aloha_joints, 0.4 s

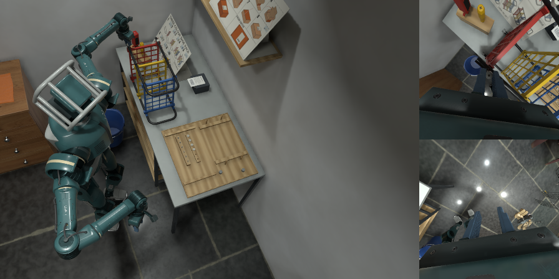R joints 116 70 -118 125 -95 94 -118, 367 -345 366, 3 -27 -96, -16 -95 26, 36. L joints 104 132 -86 78 76 -92 6, 33 761 369, 9 16 -98, 88 -47 0, 15. Torso joints 503. Base. Camera 537 -702 1854, 6 51 -86, 98 13 14
[1.824, 2.296, -1.492, 1.358, 1.325, -1.610, 0.104, 0.13, 2.033, 1.218, -2.063, 2.181, -1.660, 1.635, -2.065, 0.33, 0.503, 0.000, 0.000, 0.000]

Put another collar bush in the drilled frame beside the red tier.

[1.824, 2.288, -1.495, 1.346, 1.325, -1.607, 0.100, 0.00, 2.033, 1.218, -2.063, 2.181, -1.660, 1.635, -2.065, 0.33, 0.503, 0.000, 0.000, 0.000]
